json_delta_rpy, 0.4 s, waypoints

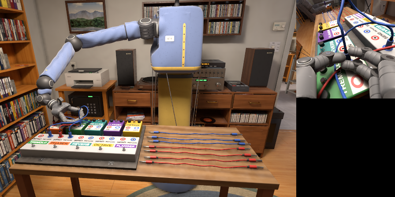R 682 -549 90, 18 90 -40, 93 -28 -22, 0, tips 0 -11 160, 15 14 162, -15 0 157. Base. Camera 1542 -36 537, -94 -13 -33, -13 99 -1

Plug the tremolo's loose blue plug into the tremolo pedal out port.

{"arm": {"position": {"x": -0.9, "y": -6.5, "z": 1.7}, "rotation": {"roll": 1.5, "pitch": -0.9, "yaw": 0.7}, "grip": 0.12, "thumb": {"thumb_x": 0.0, "thumb_y": -10.6, "thumb_z": -1.0}, "index": {"index_x": 0.0, "index_y": 6.4, "index_z": -1.9}, "middle": {"middle_x": 0.0, "middle_y": 21.0, "middle_z": 3.3}}, "base": {"forward": 0.1, "left": 0.1, "turn_left": 0.0}}
